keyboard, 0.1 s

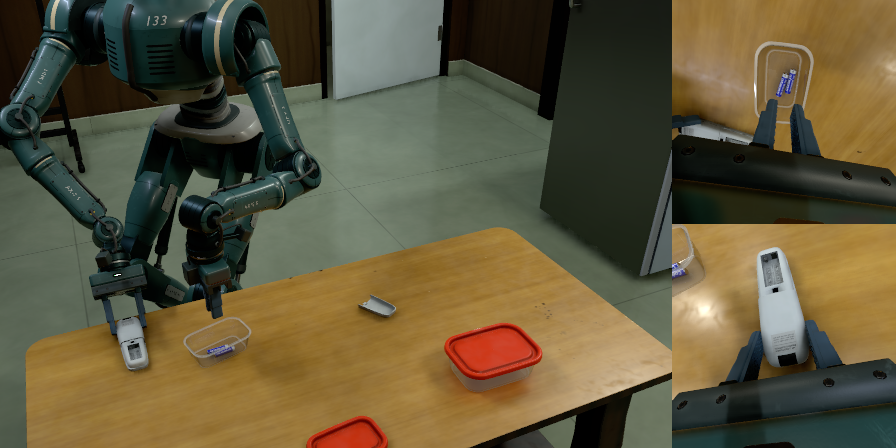R -452 868 1102, 27 70 -65, -92 0 -38, 50. L -249 773 1033, 1 100 1, 51 0 -86, 17. Base. Camera 1385, -1 50 87, 100 2 0

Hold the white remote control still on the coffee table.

R> x11
